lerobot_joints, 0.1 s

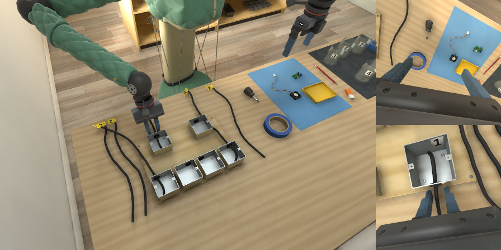R joints 73 94 -86 117 69 -57 -140, 629 -641 828, 41 -7 -91, -17 -99 0, 26. L joints 100 19 -85 92 -81 97 -106, 767 -87 1081, 0 0 -100, 0 100 0, 110. Torso joints 583. Camera 1069 -815 1539, -45 35 -82, 59 81 2
{"right_j1.pos": 72.6, "right_j2.pos": 93.5, "right_j3.pos": -85.9, "right_j4.pos": 116.7, "right_j5.pos": 68.8, "right_j6.pos": -57.4, "right_j7.pos": -140.2, "right_grip.pos": 24, "left_j1.pos": 99.9, "left_j2.pos": 19.0, "left_j3.pos": -85.4, "left_j4.pos": 91.9, "left_j5.pos": -80.6, "left_j6.pos": 97.2, "left_j7.pos": -106.0, "left_grip.pos": 100, "t1.pos": 582.9}

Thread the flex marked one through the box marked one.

{"right_j1.pos": 73.1, "right_j2.pos": 94.2, "right_j3.pos": -84.8, "right_j4.pos": 117.5, "right_j5.pos": 69.2, "right_j6.pos": -58.2, "right_j7.pos": -140.4, "right_grip.pos": 37, "left_j1.pos": 99.9, "left_j2.pos": 19.0, "left_j3.pos": -85.4, "left_j4.pos": 92.0, "left_j5.pos": -80.6, "left_j6.pos": 97.2, "left_j7.pos": -106.0, "left_grip.pos": 100, "t1.pos": 583.0}
